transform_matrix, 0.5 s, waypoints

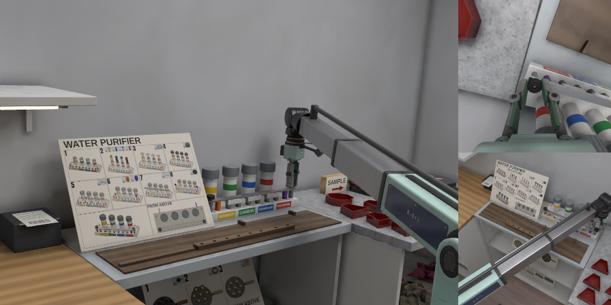R 919 -403 87, 0 0 -100, -36 93 0, 26. Base. Camera -327 943 495, 75 -64 -17, -64 -77 6
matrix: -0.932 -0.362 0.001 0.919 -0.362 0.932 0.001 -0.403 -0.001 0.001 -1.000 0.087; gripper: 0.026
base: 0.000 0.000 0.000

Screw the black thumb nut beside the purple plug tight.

matrix: -0.650 0.760 0.002 0.919 0.760 0.650 0.000 -0.403 -0.001 0.002 -1.000 0.086; gripper: 0.000
